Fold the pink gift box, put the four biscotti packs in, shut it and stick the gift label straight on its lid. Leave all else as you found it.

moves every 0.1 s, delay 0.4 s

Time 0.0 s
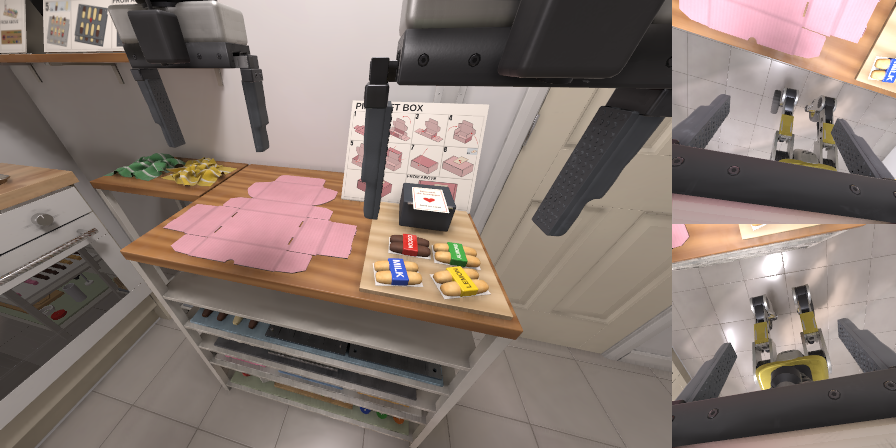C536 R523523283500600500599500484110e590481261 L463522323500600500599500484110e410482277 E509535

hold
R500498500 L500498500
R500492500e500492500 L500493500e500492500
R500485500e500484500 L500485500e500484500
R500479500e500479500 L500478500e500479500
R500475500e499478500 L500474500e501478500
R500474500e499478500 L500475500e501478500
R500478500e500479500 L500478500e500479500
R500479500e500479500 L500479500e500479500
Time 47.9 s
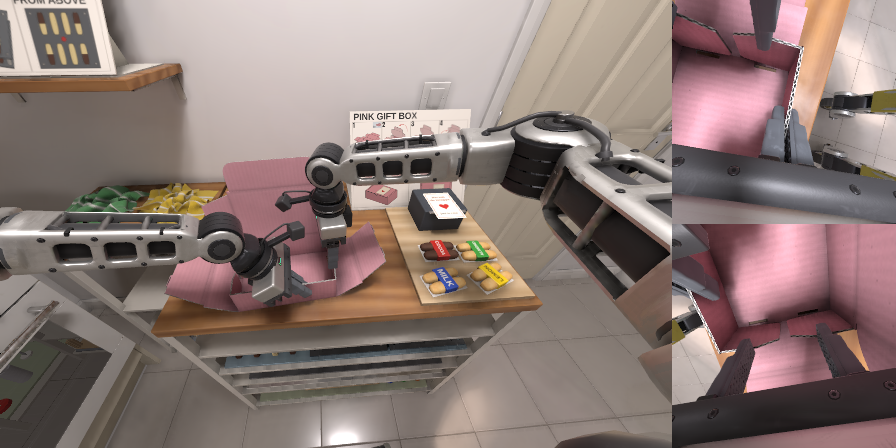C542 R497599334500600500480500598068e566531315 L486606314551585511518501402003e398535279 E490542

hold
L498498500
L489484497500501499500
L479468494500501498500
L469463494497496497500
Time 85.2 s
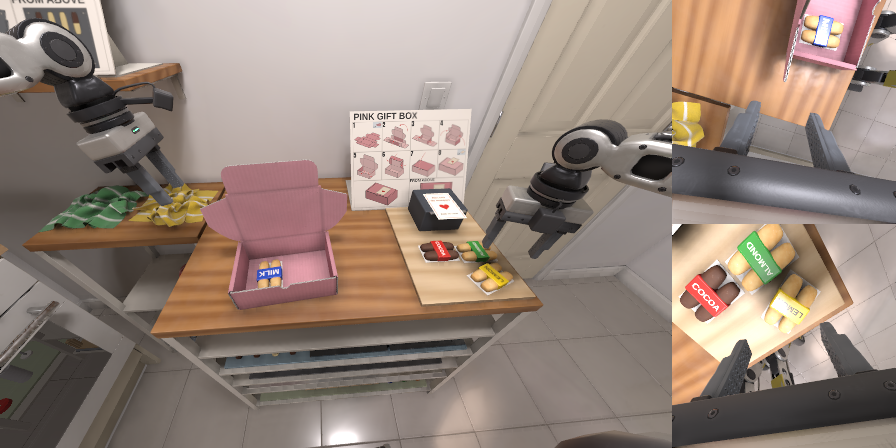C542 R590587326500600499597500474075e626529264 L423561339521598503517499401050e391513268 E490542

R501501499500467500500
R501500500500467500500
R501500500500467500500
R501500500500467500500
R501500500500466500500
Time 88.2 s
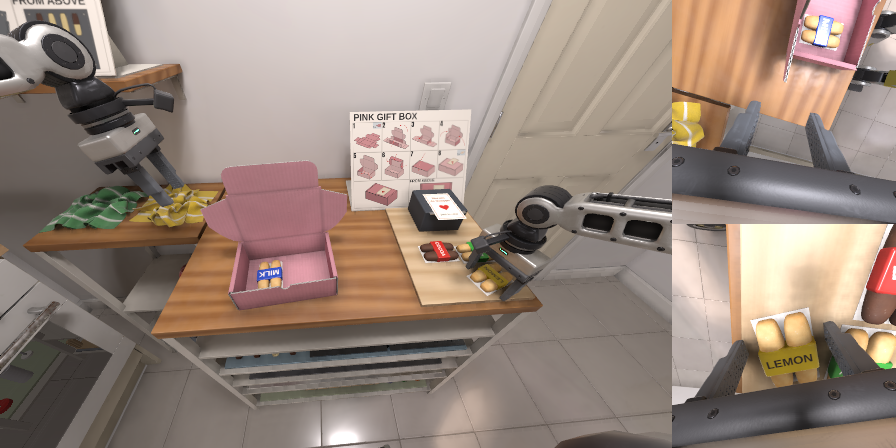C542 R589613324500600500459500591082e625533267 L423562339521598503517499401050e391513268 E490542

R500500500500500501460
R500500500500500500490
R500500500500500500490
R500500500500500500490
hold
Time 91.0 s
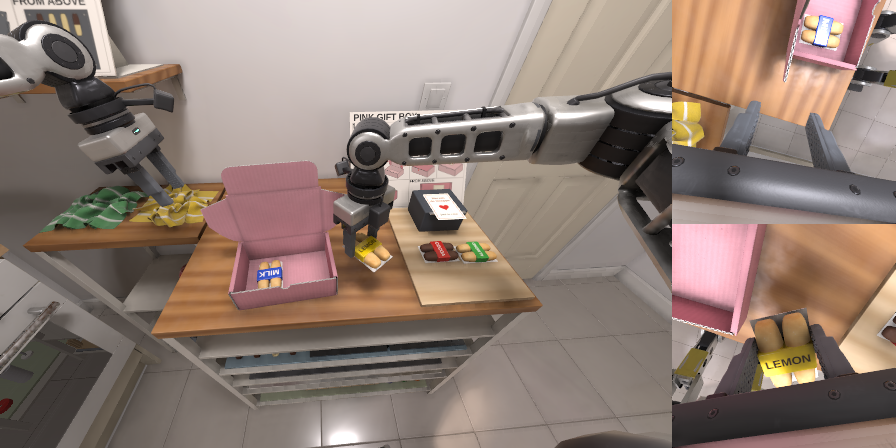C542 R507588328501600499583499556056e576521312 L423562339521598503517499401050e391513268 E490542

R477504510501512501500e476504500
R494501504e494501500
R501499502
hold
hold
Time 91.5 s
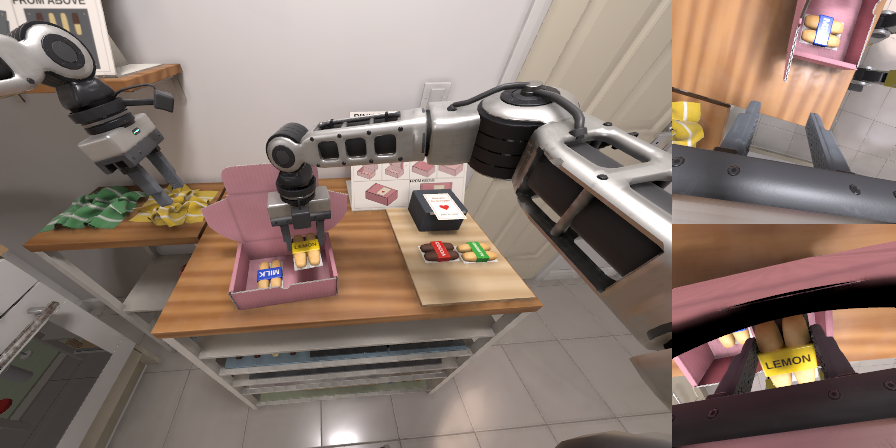C542 R483591333501600499598499518056e553523315 L423562339521598503517499401050e391513268 E490542

hold
R501517500500501500500
R500534500
R500543500
R500542501
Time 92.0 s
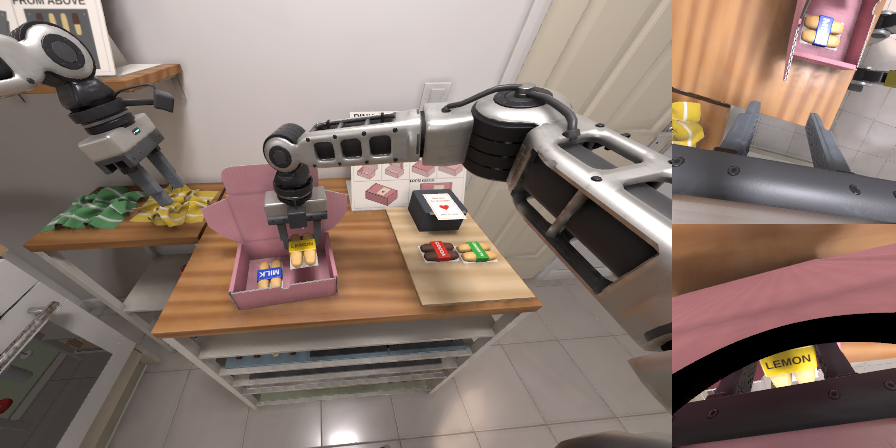C542 R482591334500600499599500517056e551524314 L423562339521598503517499401050e391513268 E490542

R500535500
R500525500500500500516e495511499
R500514500
hold
hold
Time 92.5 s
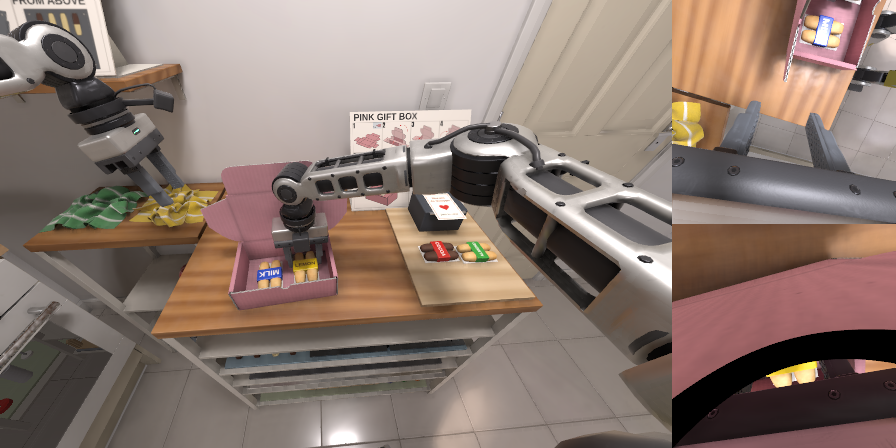C542 R483610334500600499599500516056e549533315 L423562339521598503517499401050e391513268 E490542

hold
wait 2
R500479500
R501457500
R506443500
R515442499500498500510e522466499
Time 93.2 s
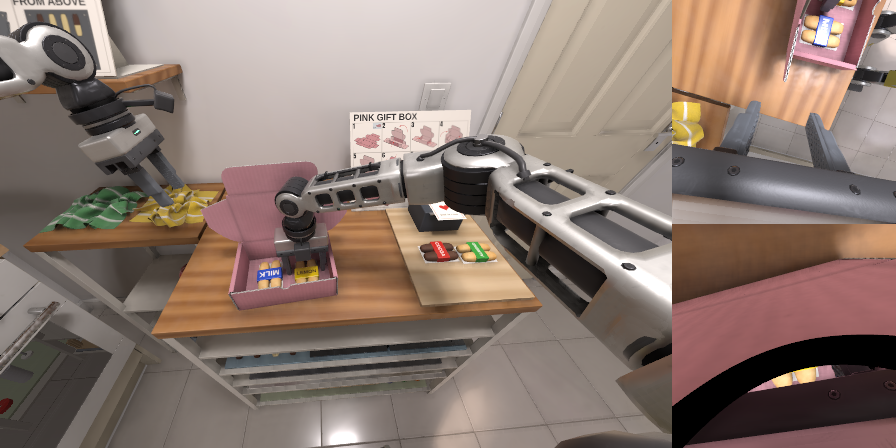C542 R482615334500600499599500516072e548537314 L423562339521598503517499401050e391513268 E490542

R535456500501488501500e540471497
R553475500501478502500
R563490500501474502500
R566497500501474501500
R566501501501475501500e561502478
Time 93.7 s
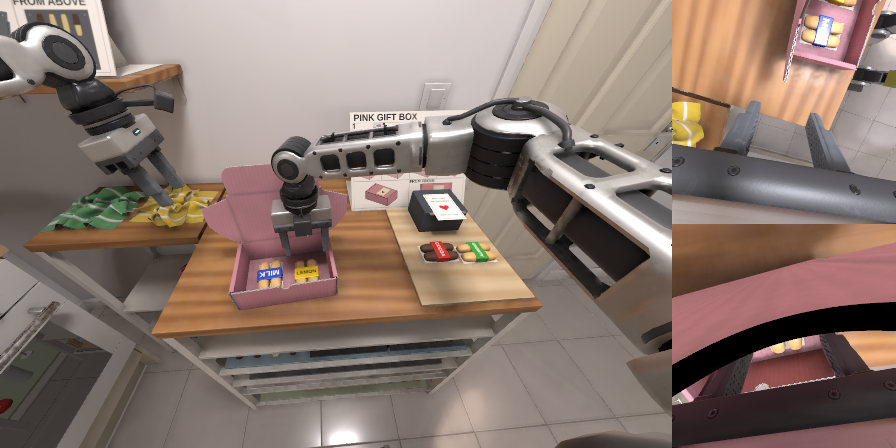C542 R486593334500600500599500517082e554525315 L423562339521598503517499401050e391513268 E490542

R566502503501475502500e557502473
R567502506501475502500
R566502508501476501500
R565502510501476501500
R564501512501475502500
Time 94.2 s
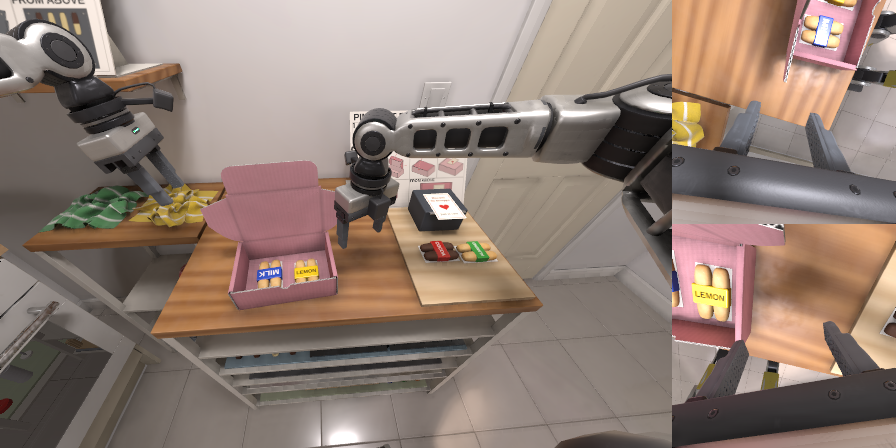C542 R518586334496600502582502557082e587521307 L423561339521598503517499401050e391513268 E490542

R565501512502475502500
R565502512502475501500e522503472
R564502512502476501500
R562501513502476502500
R556501511502478501500
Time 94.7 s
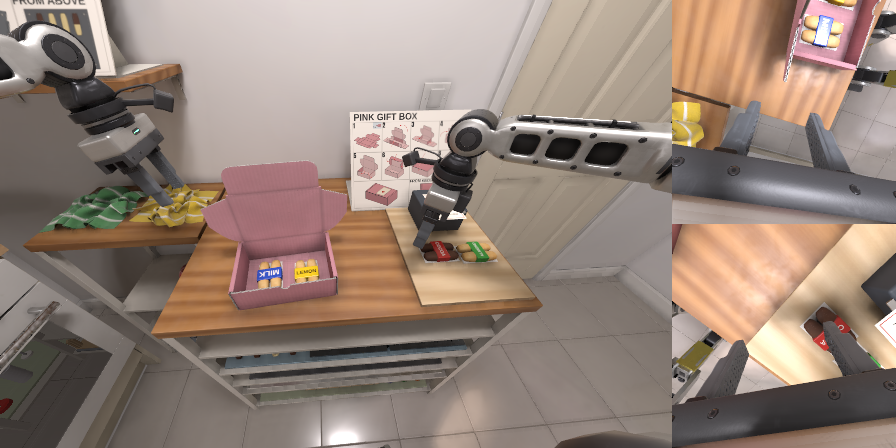C542 R553587339491600501548503588082e611526290 L423562339521598503517499401050e391513268 E490542

R546501508501482501500
R526501505501490500500
R508500502
hold
hold
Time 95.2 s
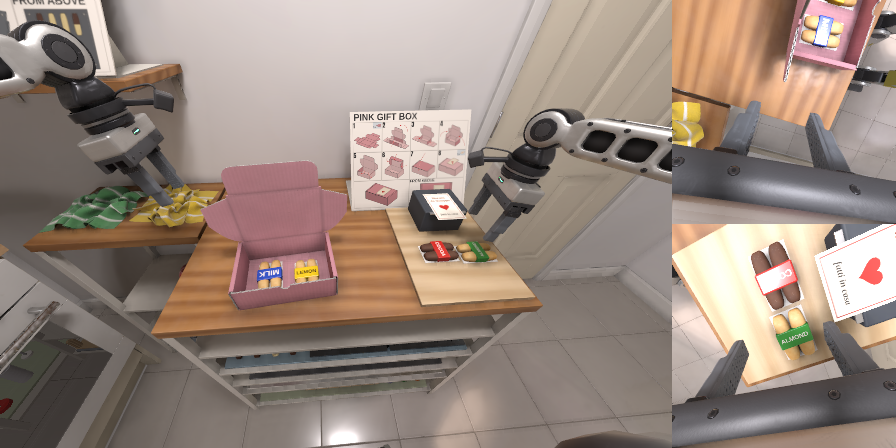C542 R587587345487599500506501600082e620528278 L423562339521598503517499401050e391513268 E490542

R500518500
R500536500500501500500
R500545499500502500500
R500544499e497507507
R500537499500501500500
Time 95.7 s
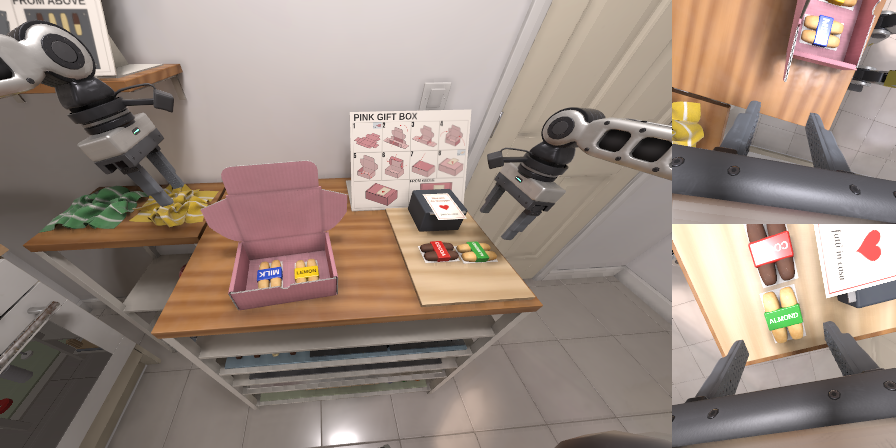C542 R594587347487599500497500600082e620529277 L423562339521598503517499401050e391513268 E490542

R500527500
R500515500
hold
hold
R500500500500500500460
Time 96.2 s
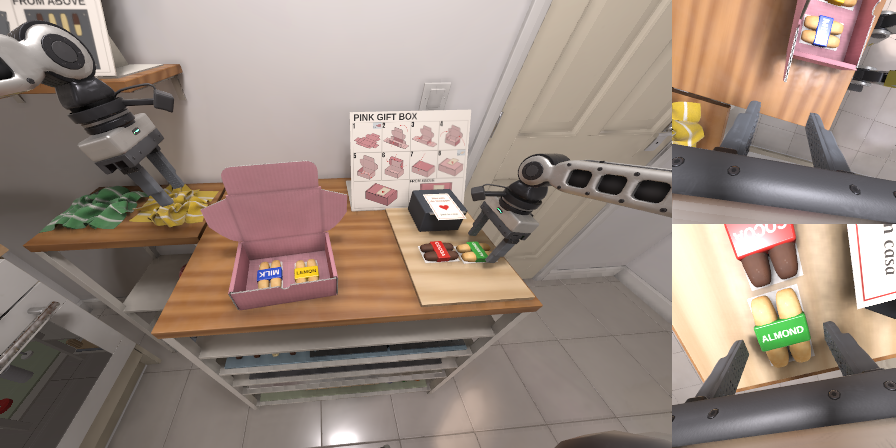C542 R594609346487599500499500600082e619533280 L423562339521598503517499401050e391513268 E490542

R500500500500500500460
R500500500500500500460
R500500500500500500490
R500500500500500500490
R500500500500500500490
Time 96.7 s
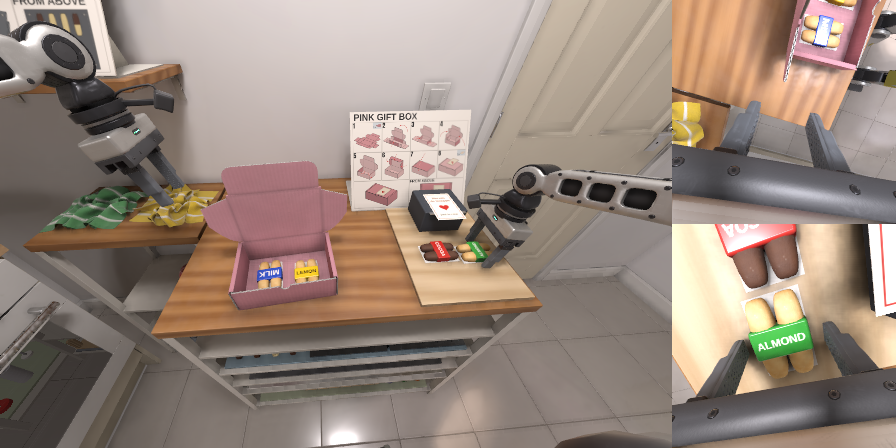C542 R594612346487599500499500600067e618534281 L423562339521598503517499401050e391513268 E490542

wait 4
R500478500
R498456500
R488445498500503500500
R475448496500507500500
R456466494499513500500e496488505
R440486492499519500500
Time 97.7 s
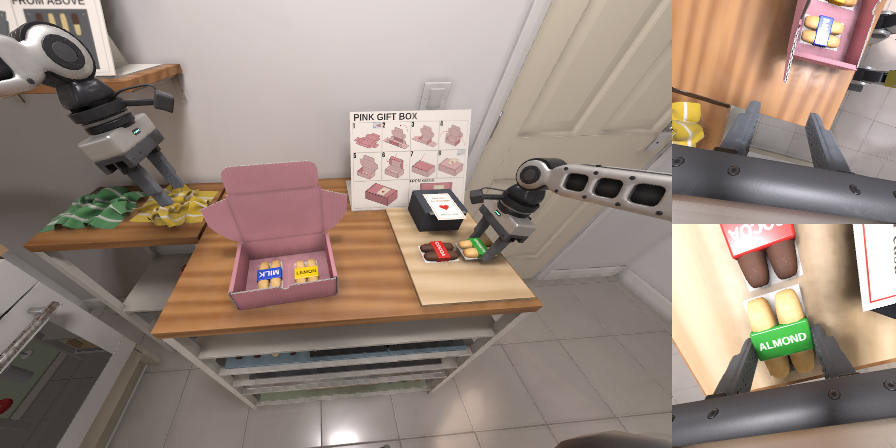C542 R594606346486599500499500600057e619533280 L423562339521598503517499401050e391513268 E490542

R433498492500521500500
R433502491500521500500
R433502490500521501500
R433502490500521501500e472492531
R433502491500521500500
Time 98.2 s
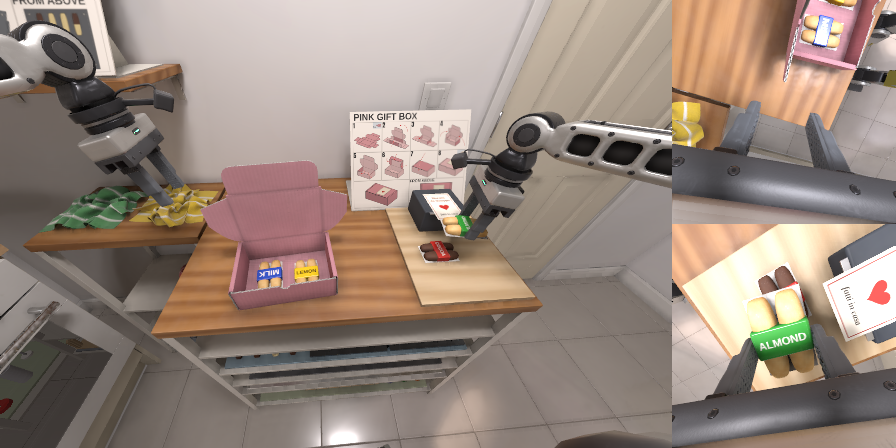C542 R572588343487599503522500598057e619527280 L423562339521598503517499401050e391513268 E490542

R433501491500521500500
R433501491500521501500
R434502491500521501500
R434502491500521501500e445497527
R433501490500521501500e439496523
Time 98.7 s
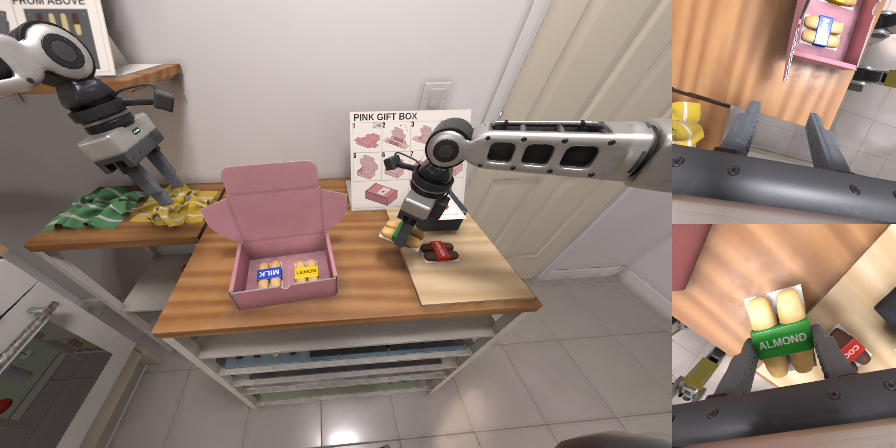C542 R536589338490599508557499582056e605525296 L423562339521598503517499401050e391513268 E490542

R433501490500521500500e437496517
R434502490501521500500e435499511
R434502491501521500500e433503505
R435501491500520501500e434505499
R442501491500518501500e441503493
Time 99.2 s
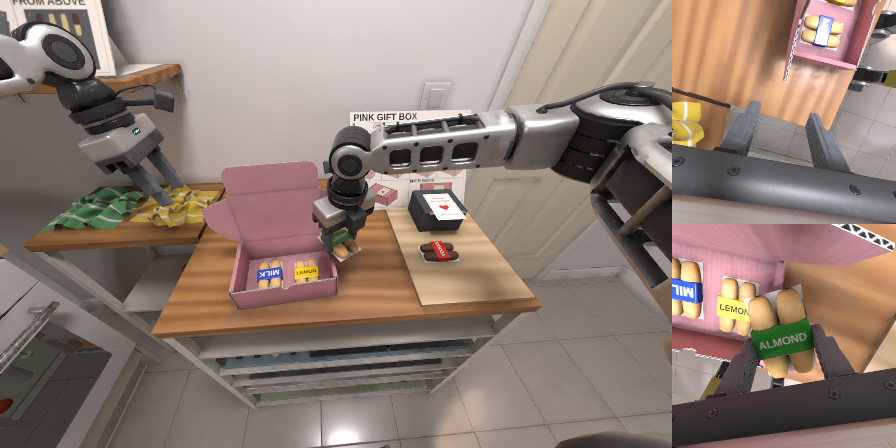C542 R499590333493599511584500554056e576523312 L423562339521598503517499401050e391513268 E490542

R452501493501515501500
R473500497501509501500
R492500500
R501500501
hold
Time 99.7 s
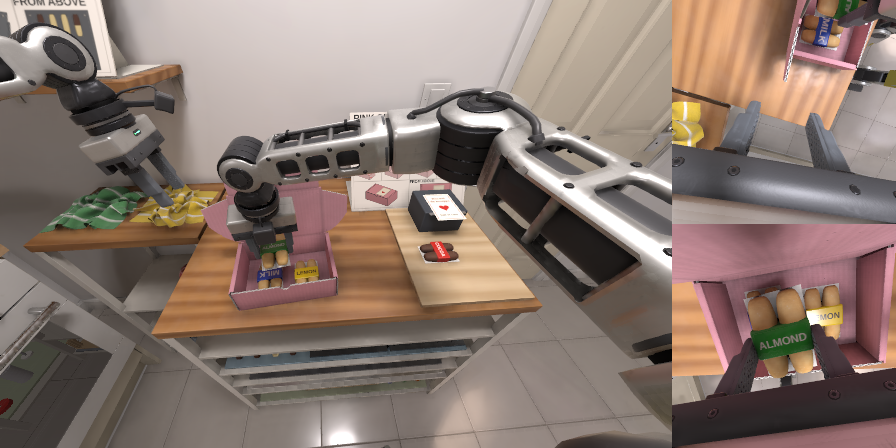C542 R466591328498599513598500521056e541524313 L423562339521598503517499401050e391513268 E490542

R500502500
R500514501
R500527501
R500533500
R500532500
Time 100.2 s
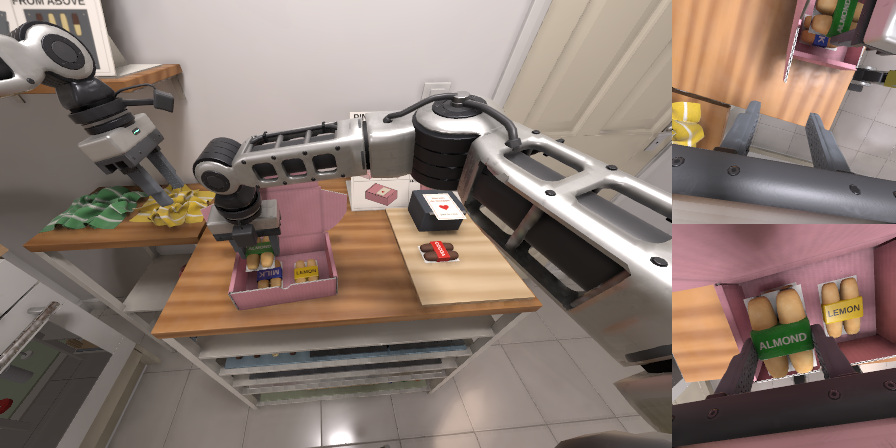C542 R461591327497599513599500516056e533525311 L423562339521598503517499401050e391513268 E490542

R500526500
R501520500500500500516
R500511500
hold
hold
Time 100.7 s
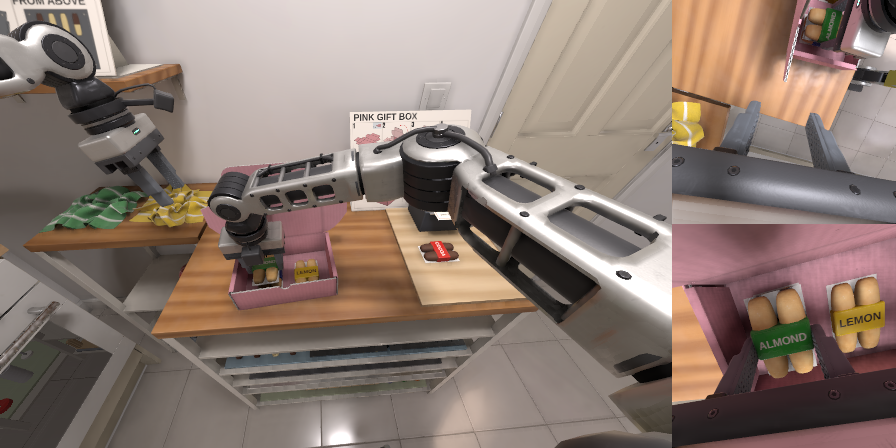C542 R461606328498599513599500516056e532533311 L423562339521598503517499401050e391513268 E490542

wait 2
R500478500e501483502
R502456500500499500500
R513447501500495499500
R526451503499490499510
R545468505498481498500
